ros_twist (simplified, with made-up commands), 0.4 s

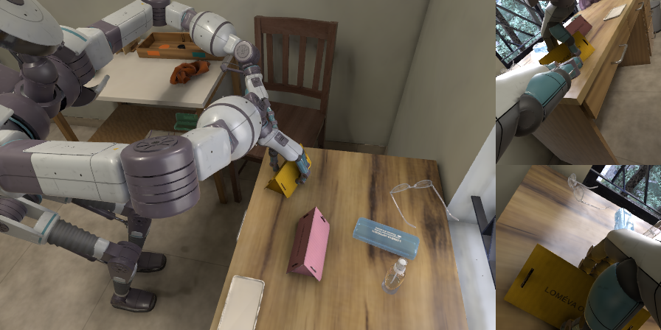R 767 44 776, 1 0 -100, 88 -47 1, 66, tips 21 14 153, 30 101 154, 6 101 154. L 648 311 780, -4 -22 -98, -48 86 -17, 35, tips 73 -128 91, 37 -178 119, 7 -190 126. Base. Camera 766 -667 1548, -12 69 -71, 99 8 -10

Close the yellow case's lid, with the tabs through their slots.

right_twist: {linear: {x: 0.000, y: 0.001, z: 0.029}, angular: {x: 0.00, y: 0.00, z: 0.00}}
right_gripper: {position: 0.068}
right_thumb: {thumb_x: -0.002, thumb_y: -0.017, thumb_z: 0.000}
right_index: {index_x: 0.000, index_y: 0.009, index_z: 0.000}
right_middle: {middle_x: 0.000, middle_y: 0.004, middle_z: -0.002}
left_twist: {linear: {x: 0.000, y: 0.000, z: 0.000}, angular: {x: 0.00, y: 0.00, z: 0.00}}
left_gripper: {position: 0.034}
left_thumb: {thumb_x: 0.000, thumb_y: 0.000, thumb_z: 0.000}
left_index: {index_x: 0.000, index_y: 0.000, index_z: 0.000}
left_middle: {middle_x: 0.000, middle_y: 0.000, middle_z: 0.000}
cmd_vel: {linear: {x: 0.000, y: 0.000}, angular: {z: 0.000}}
